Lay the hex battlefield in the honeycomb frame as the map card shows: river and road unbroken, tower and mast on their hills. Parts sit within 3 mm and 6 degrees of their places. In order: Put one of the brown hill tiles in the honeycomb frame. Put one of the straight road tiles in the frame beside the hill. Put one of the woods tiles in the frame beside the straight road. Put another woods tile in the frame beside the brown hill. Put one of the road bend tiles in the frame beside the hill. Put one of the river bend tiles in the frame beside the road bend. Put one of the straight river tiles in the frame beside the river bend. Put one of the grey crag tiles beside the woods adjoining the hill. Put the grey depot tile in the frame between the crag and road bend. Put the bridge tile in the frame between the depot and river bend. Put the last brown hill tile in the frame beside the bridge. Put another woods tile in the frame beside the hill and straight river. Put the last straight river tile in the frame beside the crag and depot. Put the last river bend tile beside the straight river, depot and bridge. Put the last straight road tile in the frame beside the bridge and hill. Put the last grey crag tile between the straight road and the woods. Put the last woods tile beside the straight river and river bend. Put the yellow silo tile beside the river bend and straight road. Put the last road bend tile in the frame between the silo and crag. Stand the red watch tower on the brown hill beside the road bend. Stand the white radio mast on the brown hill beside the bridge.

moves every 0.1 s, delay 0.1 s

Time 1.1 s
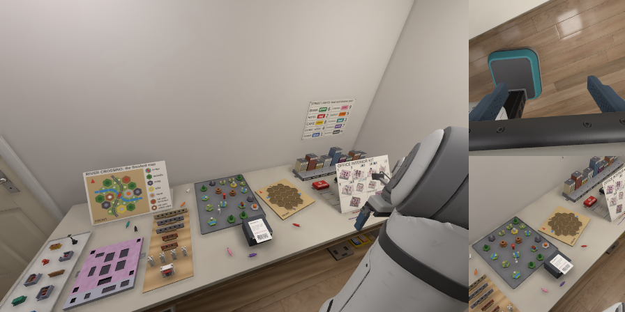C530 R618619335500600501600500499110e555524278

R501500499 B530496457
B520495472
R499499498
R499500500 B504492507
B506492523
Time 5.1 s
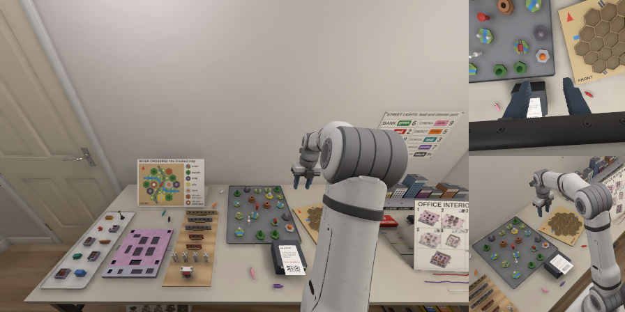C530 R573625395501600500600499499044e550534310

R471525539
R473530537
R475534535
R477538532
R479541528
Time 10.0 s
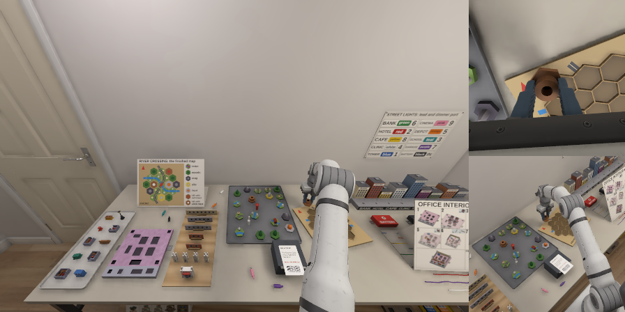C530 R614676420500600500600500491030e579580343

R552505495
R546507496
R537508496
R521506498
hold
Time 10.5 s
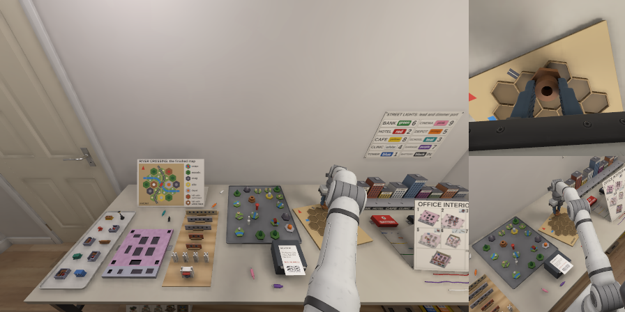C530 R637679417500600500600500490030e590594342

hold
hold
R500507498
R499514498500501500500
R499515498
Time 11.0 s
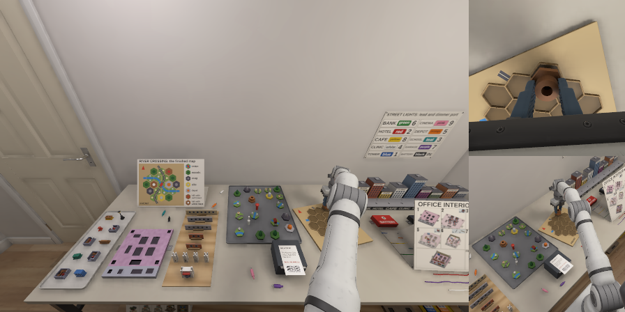C530 R638681417500600500600500490030e590595342

R500510500
R500505500
R500503500500500500510
R500502500500500500509
hold
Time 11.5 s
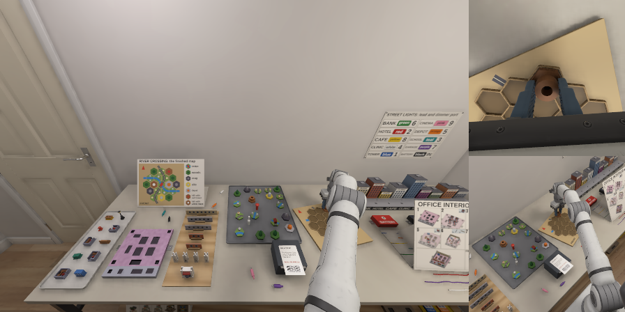C530 R638685417500600500599500489030e590596343

hold
hold
hold
R498484501
R493471503500499500485
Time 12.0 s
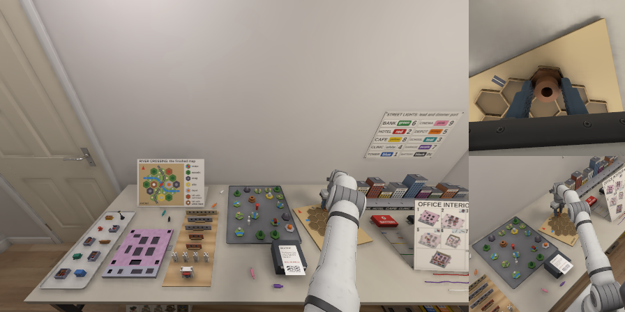C530 R637684417500600500599500489039e590595342

R476470510502496500500
R458482516502492500500
R448490521503488500500
R447495522504486500500
R447498522505485501500
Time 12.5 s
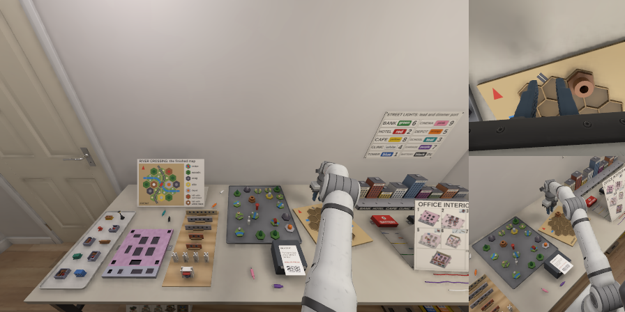C530 R617674425500600505600500505024e579583344

R446499523505483501500
R445500523506482501500
R446499523506482502500
R446499522506482503500
R446500522505481503500
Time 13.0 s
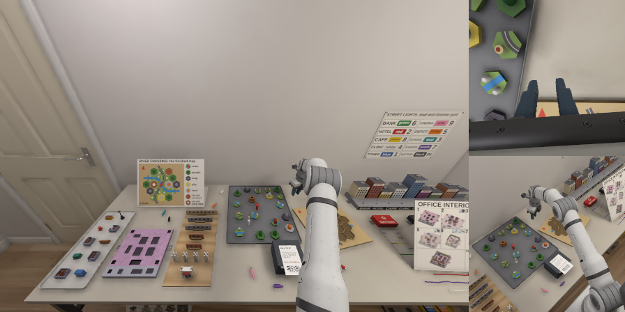C530 R588674437494599514593500537024e566579348

R445500522505481503500
R445500522505482503500
R445500522505483503500
R445500522505484503500
R445501522504486503500
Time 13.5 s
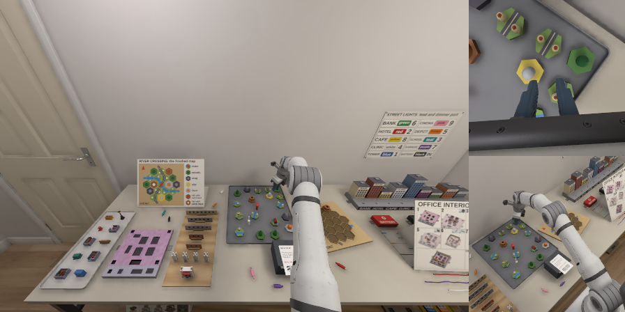C530 R559674449484597519576500564024e554583353

R447503520503487503500
R453506518502490503500
R462508514502493502500
R478505508
R492501503
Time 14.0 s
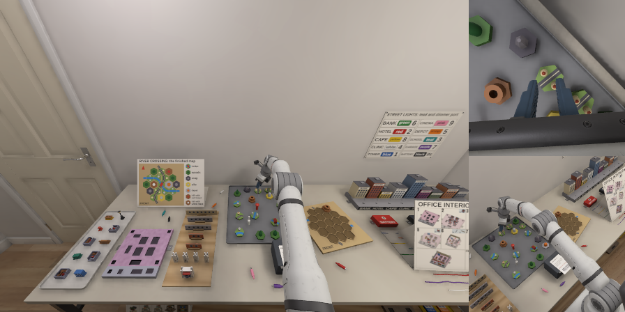C530 R537677457478596519565500576024e545592357

hold
R501500500500500501500
hold
hold
hold
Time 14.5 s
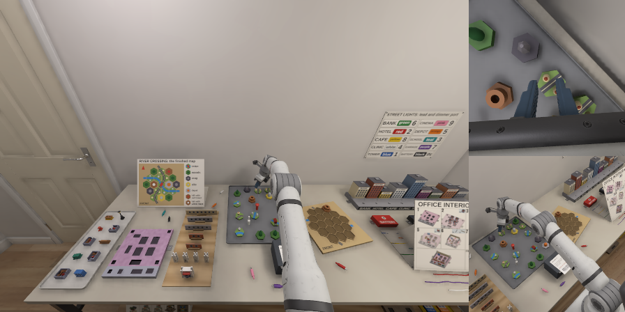C530 R537677457477595520565500576024e545593357

hold
R498509500500496500500
R496518501500493500500
R496520502
R497514502500498500500
R498509501
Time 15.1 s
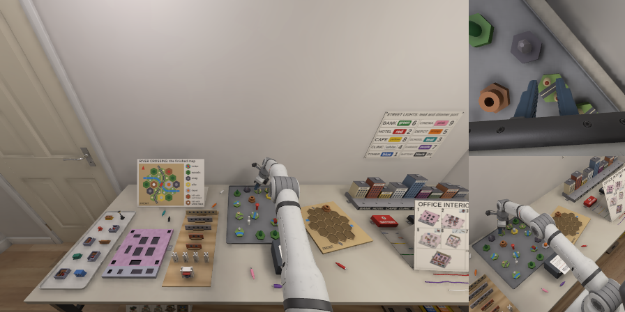C530 R536683458476595518560500580024e544599359

R498507501
R499504501
R499502501
hold
hold
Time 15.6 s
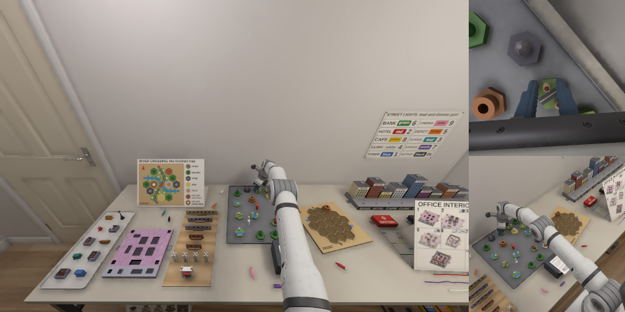C530 R535686458476595518560500580024e544602360

hold
R500499499500500500476
hold
hold
hold
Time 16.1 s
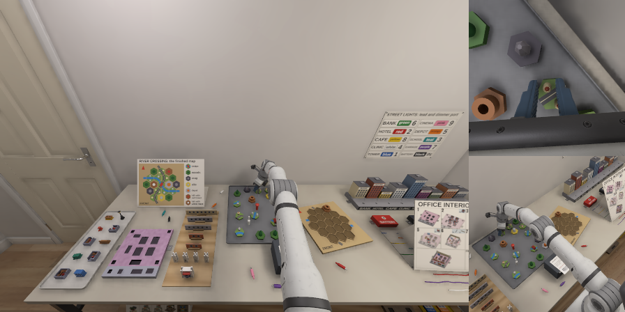C530 R535686458476595518560500580014e544601360

hold
R500500500
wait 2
R503486499500499500500
R508472496500498500500
R521466489501495500500
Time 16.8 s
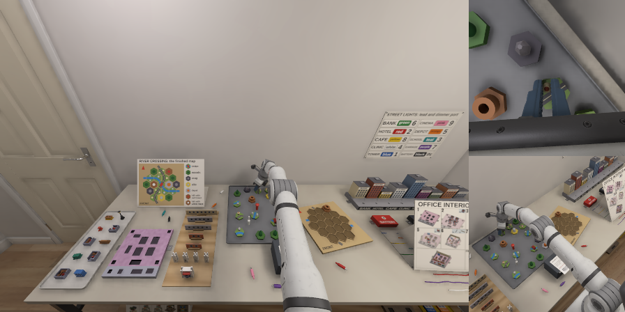C530 R536682458476595518559500580011e545597358

R533471481500491500500
R543481477500489500500
R546490475499488500500
R547496474499486500500
R548498474500485500500
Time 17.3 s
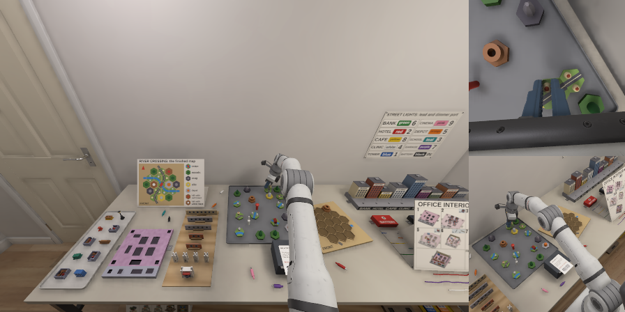C530 R555672448473595513544500590011e557585353

R548500473500485500500
R548500473500485500500
R548500474500484500500
R548500474499484500500
R548500473499485500500
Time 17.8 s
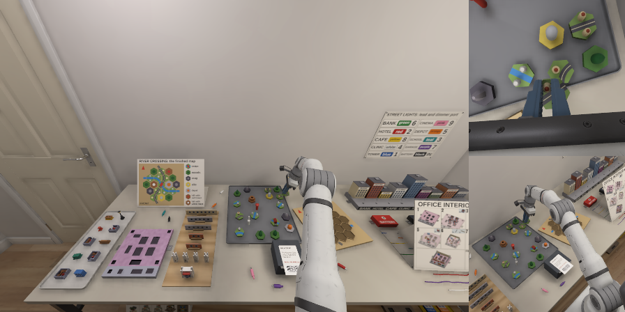C530 R581672434470595506517499599011e571584348

R548500474500485500500
R548500474500486500500
R548501474500487500500
R547503474500488500500
R546505474500489500500
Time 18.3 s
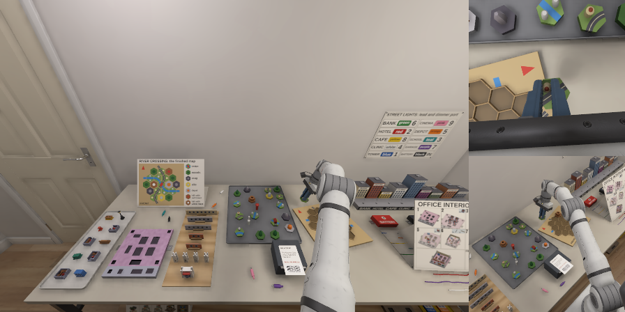C530 R606672420470595498491499600011e584587343

R541507478500492499500
R533508482500495499500
R519505490
R507502497500499500500
R500500500
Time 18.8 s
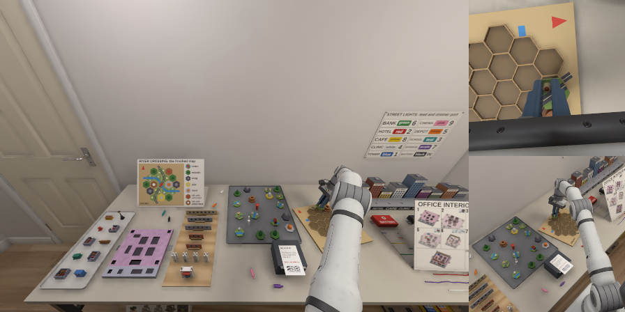C530 R623675412471596495481499598011e591592341

hold
R499501500
R499509499
R499517499
R500517499
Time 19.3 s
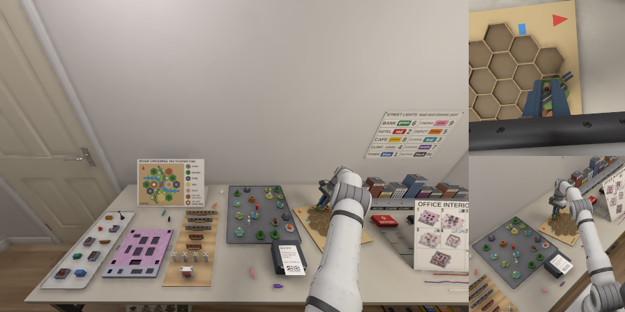C530 R623678411471595495480500598011e591594341

R500513500
R500509500
R500507500
R500504500
R500502500500500500510
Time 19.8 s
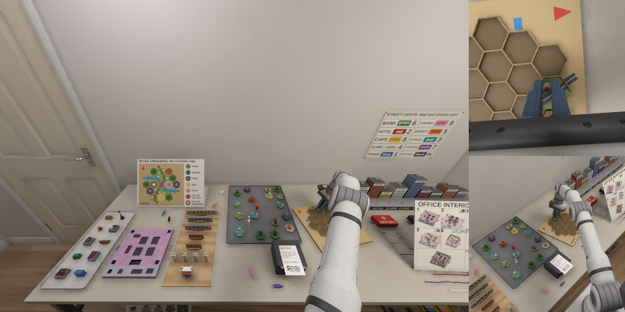C530 R623684411471595495480500598011e592596342

R500501500500500500509
hold
hold
hold
hold
R499485500
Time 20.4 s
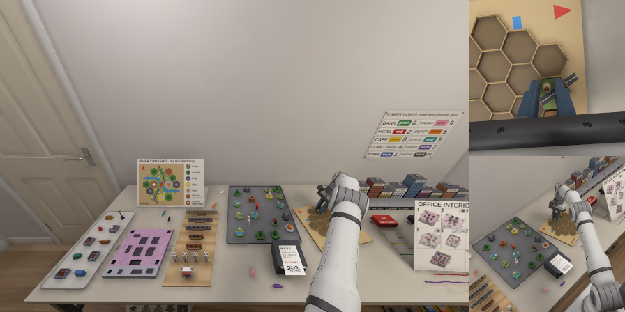C530 R623684411471595495481500598020e592597342

R497473502500502500512
R485471514500511500500
R471480526500521500500
R465488532500528499500
R466493531500532500500
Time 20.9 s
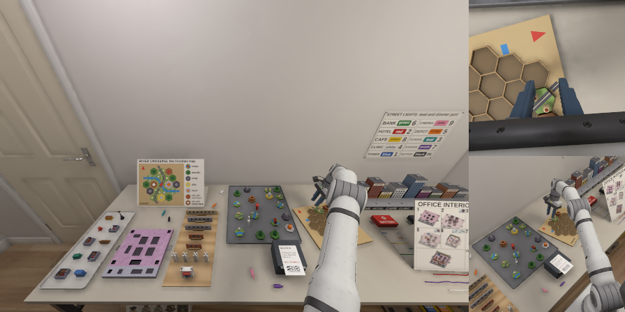C530 R613673420471596502507500600032e586588342

R470497529500534500500
R472499528500535500500
R473500526500535500500
R475500525500535500500
R475500525500535500500
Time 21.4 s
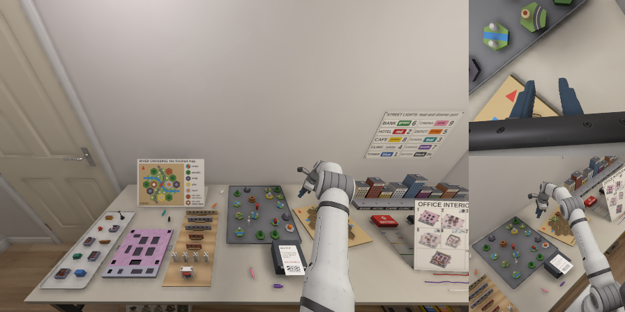C530 R598673435477596519565500576032e576582345

R474500525500535500500
R474499526500535500500
R473500526500535500500
R471501528500534500500
R469502529501533499500
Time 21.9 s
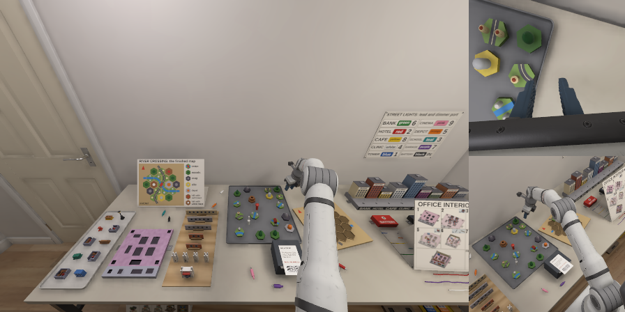C530 R583673449493596529597501523032e564581350

R471503528501526499500
R475503523500518500500
R485502513500509500500
hold
R500499500
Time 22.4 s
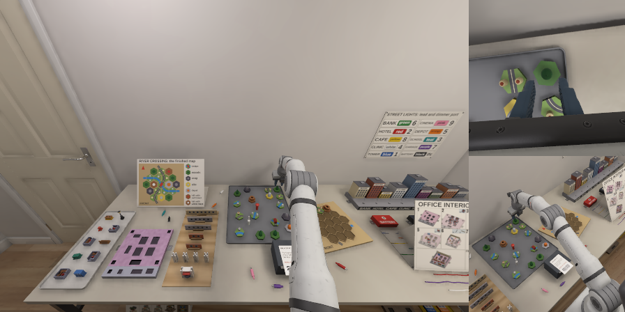C530 R573674458502595530600500495032e556588354

hold
R500502501
R500511503500501501500
R501522506
R501525507
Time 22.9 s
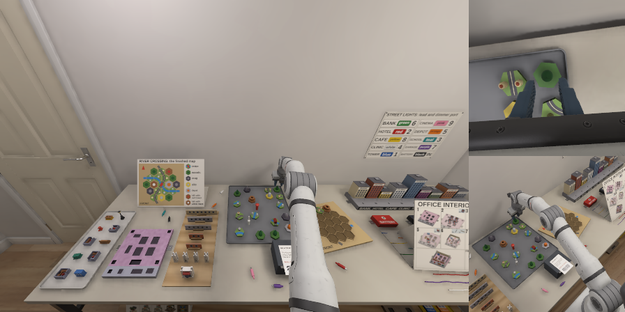C530 R573679460501595530600501495032e556593356

R500520506
R500513503
R500509502
R500505502
hold
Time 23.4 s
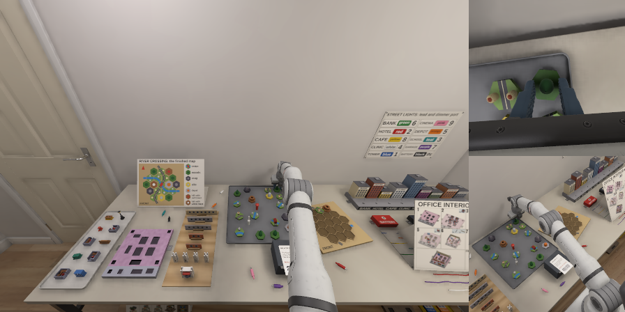C530 R573686462501595530600501495032e556600357

R500500500
hold
R500500500500500500468
hold
hold
hold
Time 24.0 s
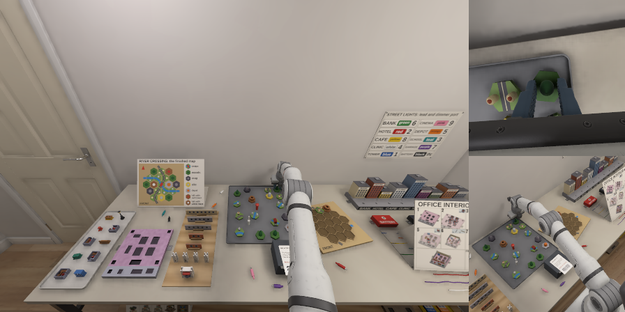C530 R573686462501595530600501495020e556600358

hold
hold
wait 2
R503486497
R507474492
R516468481501501500500
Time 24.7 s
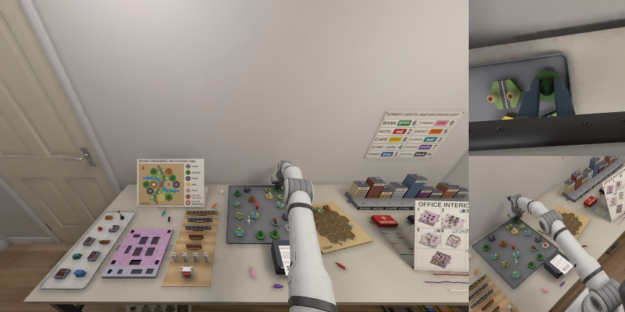C530 R575681460501595530600501495018e557595356

R524474469500502500500
R531482462500502500500
R533491459499502500500
R533497459499503500500
R534499459
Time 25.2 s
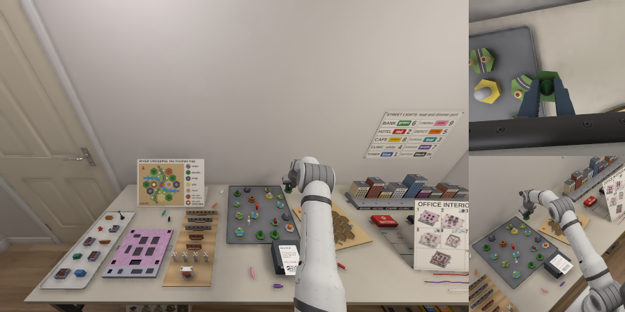C530 R590673442502595530600501491018e564574345

R534499458500502500500
R534500458500503500500
R534501458
R533502460499502500500
R529503464
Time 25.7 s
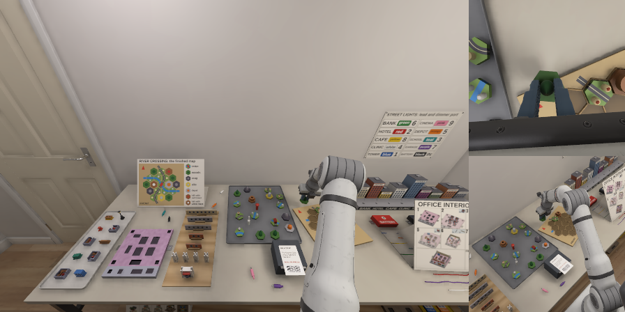C530 R608673420504595530599501487018e573563335

R523503471
R513502483
hold
hold
hold
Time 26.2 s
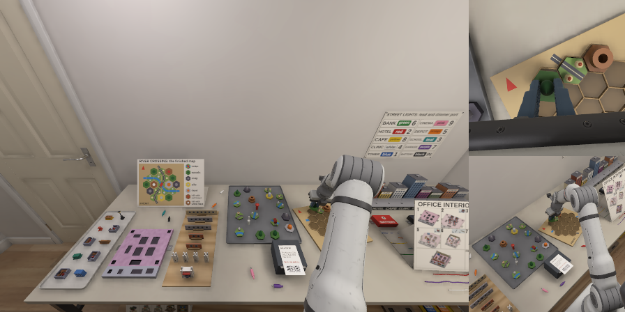C530 R614674412504595530599500486018e577561331

R500509500500501500500
R500519500
R500521500
R500515500501500499500
R500510500
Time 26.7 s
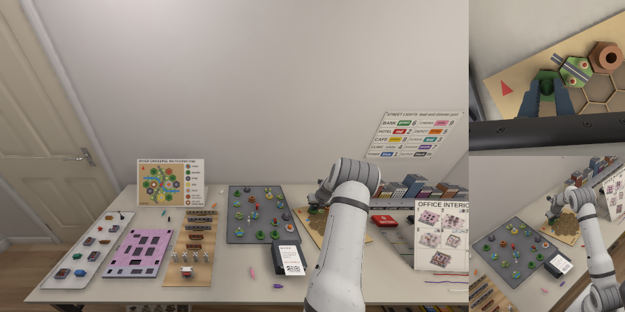C530 R614682412504595530599500485018e578565333

R500507500
R500504500
R500502500500500500510
R500501500500500500509
hold
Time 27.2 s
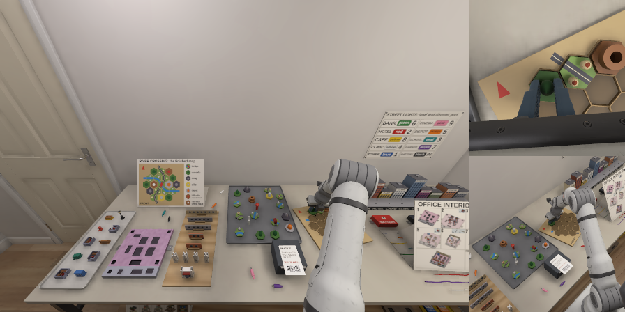C530 R614684412505595530599500485027e579566334

hold
hold
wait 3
R500485500
R498470499500500500505
R487463493499500500500
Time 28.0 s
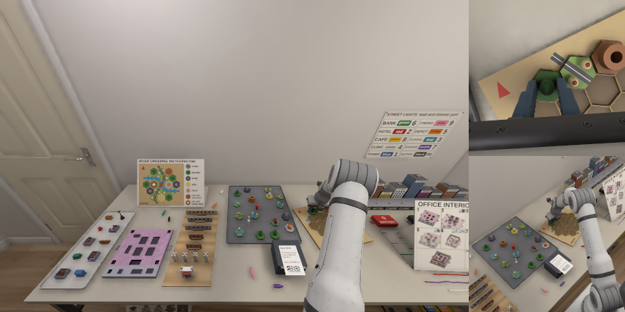C530 R614680412505595530599500485027e577562332

R475468486497500501500
R463479479496501501500
R456490474494502501500
R451497472493502501500
R451499472492501501500
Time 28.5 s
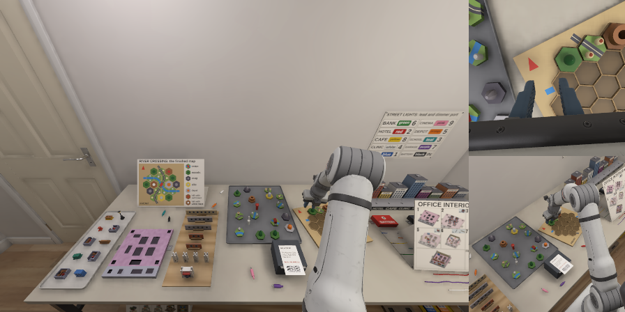C530 R598669402504597524599500484032e565549325

R451500472492501502500
R451501472492502502500
R451502472492502502500
R452504472492502502500
R452507472492502502500
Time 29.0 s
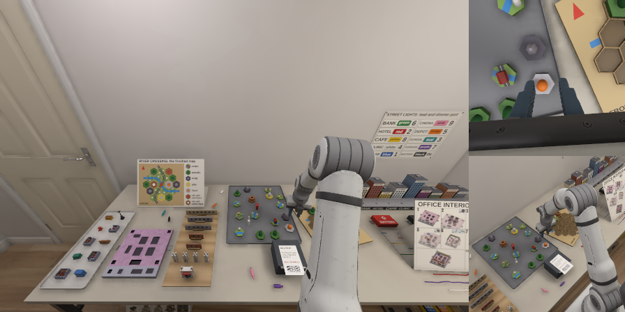C530 R572669387502599510598500481032e553542321

R454511473493501502500
R461515478495501501500
R470517483497501501500
R483512491498500501500
R494504497
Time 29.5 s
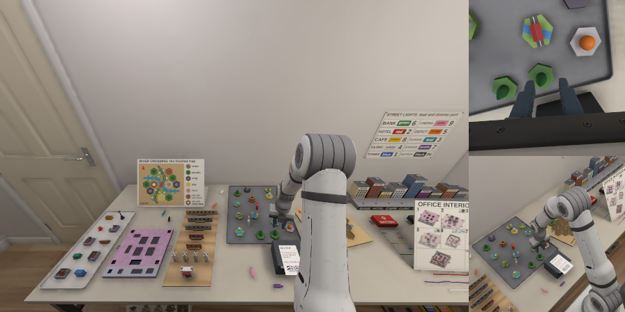C530 R552676376500600501598500478032e545542323

hold
hold
R500510500500501500500
R500519500
R499521500
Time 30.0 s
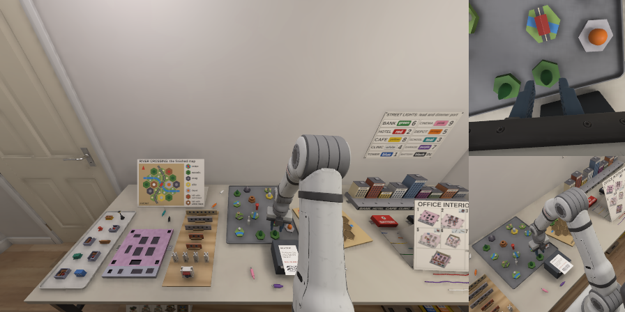C530 R551681375500600500598500478032e545544325

R500516500
R500511499
R500507500
R500505500
hold
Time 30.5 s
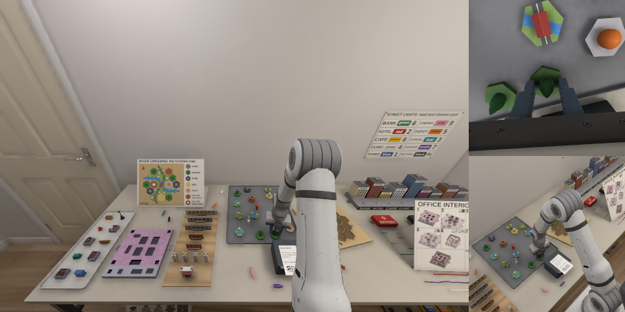C530 R551687375500600500598500478032e546548329

R500501500
R500500500501500501468
hold
R500499500500501500500
hold
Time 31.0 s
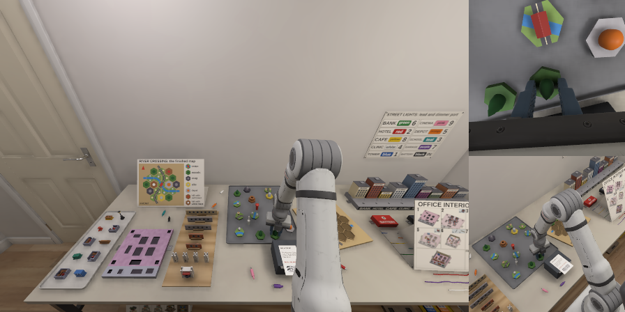C530 R551687375499600501597501477021e546548329

hold
hold
hold
hold
R504486501500499500500
R511474503
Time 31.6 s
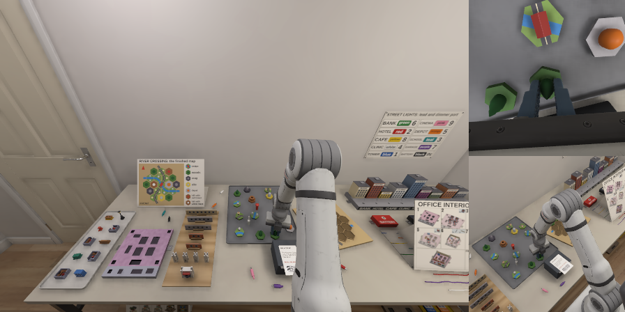C530 R551685375500600501597501478018e546546328

R525470508500498500500
R539477513500497500500
R548486516500497500500
R550493516500497500500
R551497517500496499500
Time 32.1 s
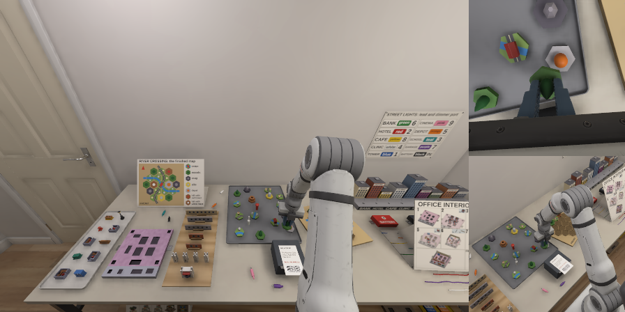C530 R571674382499600501598501482018e555545324

R552500517500495499500
R552500517500495499500
R551500517500496500500
R551500517500496500500
R551500517500495499500
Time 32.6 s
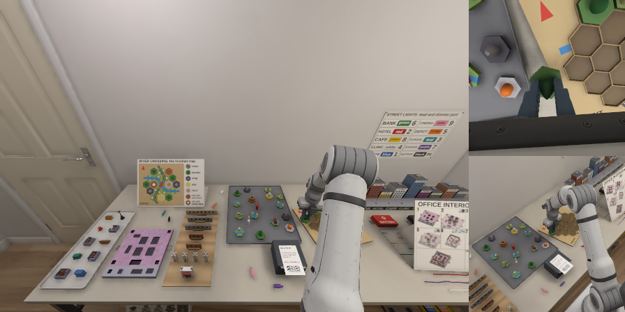C530 R598674392499600501600501491018e570554329

R551500517500495499500
R551500517500495500500
R551501517501496500500
R551501517501496499500
R551501517500496499500
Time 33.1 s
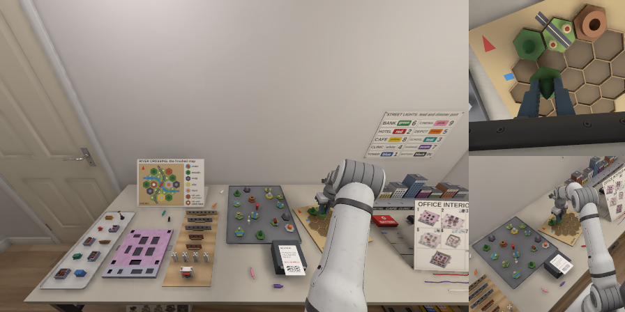C530 R625675401499600501600501499018e583568333

R550502516500497499500
R545503514500498500500
R536503512
R520502507501499499500
R507501502
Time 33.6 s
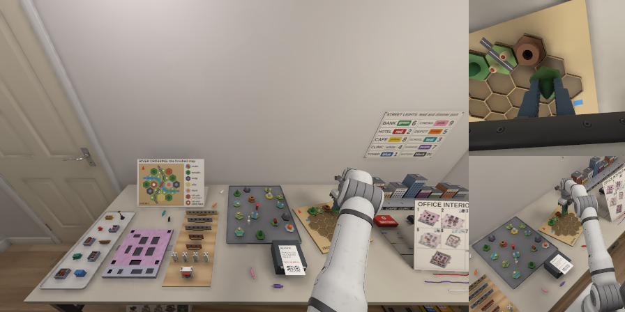C530 R645676407500600500600500503018e593587336

hold
hold
R500509501
R499517501500501501500
R500519500
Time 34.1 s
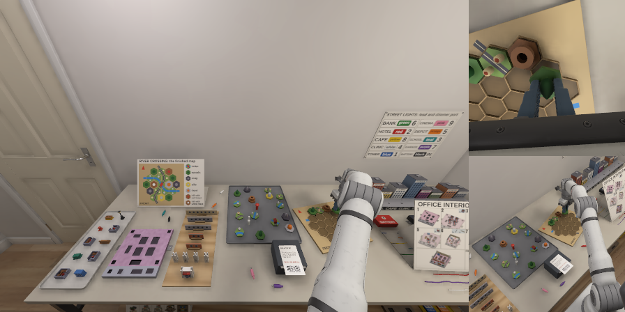C530 R646679408500600501600500503018e594589337

R500514500
R500509500
R500507500
R500505500
R500502500500500500510
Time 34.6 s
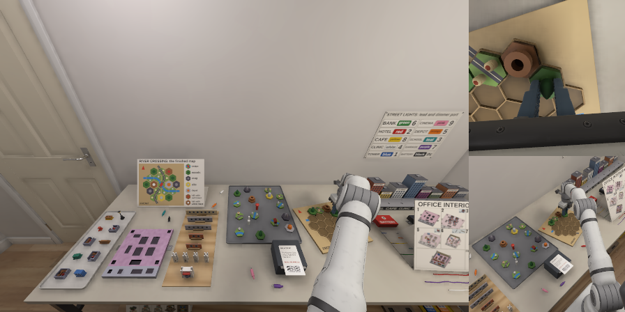C530 R646685408500600501600500503018e595592338

R500501500500500500508
hold
hold
hold
hold
R500484499
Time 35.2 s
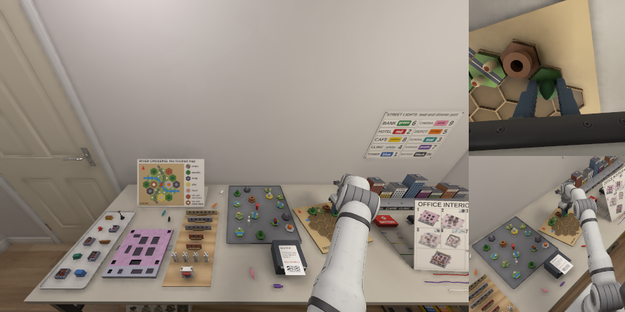C530 R646685408500600501600500503026e595592338

R497469499
R486462500
R472468500500499500500
R458478501
R448488500500498500500
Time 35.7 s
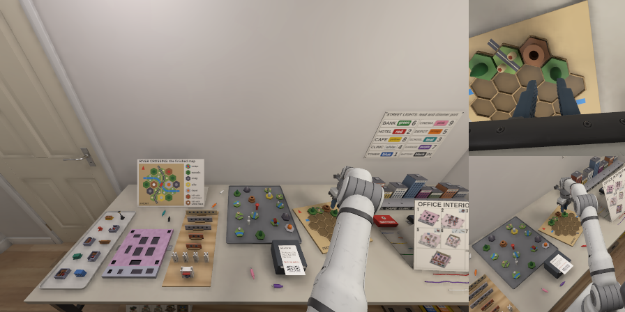C530 R638671408500600501600500503026e588576335

R444496500499498500500
R444499500499497500500
R444500500500497500500
R444499499500497500500
R444499499500497501500
